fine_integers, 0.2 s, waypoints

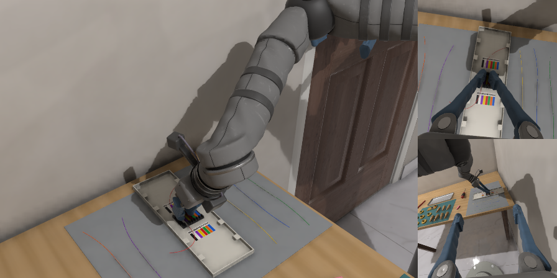R 385 74 247, 31 87 -37, 92 -38 -11, 124. L 542 519 24, 49 -23 -84, -42 -91 0, 8. Camera 184 1059 636, 40 -72 -56, -88 -48 0
38484,7449,24708,-18295,-11286,-11345,12400,54159,51912,2360,28376,-6242,8269,755

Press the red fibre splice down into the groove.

38509,7472,24697,-18298,-11285,-11341,12400,54070,51862,2065,28373,-6238,8268,900
